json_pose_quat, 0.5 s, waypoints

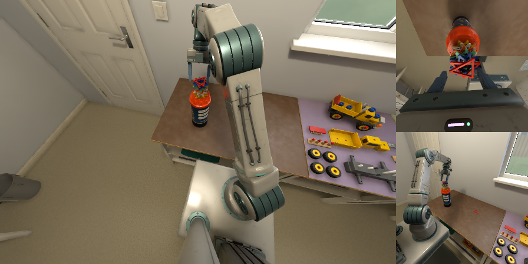R 503 291 1107, -39 -4 -92, 10 -99 0, 73. Base. Camera -13 166 1538, 47 12 -87, 24 -97 0
{"arm": {"position": [0.503, 0.291, 1.107], "rotation": [0.010, 0.978, 0.051, -0.202], "gripper": 0.073}, "base": [0.000, 0.000, 0.000]}

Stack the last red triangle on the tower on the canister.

{"arm": {"position": [0.506, 0.281, 1.124], "rotation": [0.012, 0.979, 0.053, -0.197]}}
